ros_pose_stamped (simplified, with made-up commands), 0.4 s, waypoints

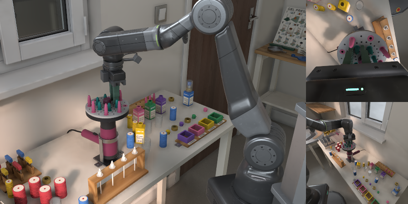R 425 402 249, 0 0 -100, -98 -18 0, 19. Base. Camera -715 583 831, 85 -24 -46, -26 -96 2
pose: {position: {x: 0.4252, y: 0.4019, z: 0.2492}, orientation: {x: 0.768, y: -0.640, z: 0.000, w: 0.000}}
gripper: {position: 0.0192}
base: {forward: 0.0000, left: 0.0000, turn_left: 0.000}

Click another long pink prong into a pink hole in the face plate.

pose: {position: {x: 0.4247, y: 0.4025, z: 0.2628}, orientation: {x: 0.768, y: -0.640, z: -0.001, w: 0.000}}
gripper: {position: 0.0259}
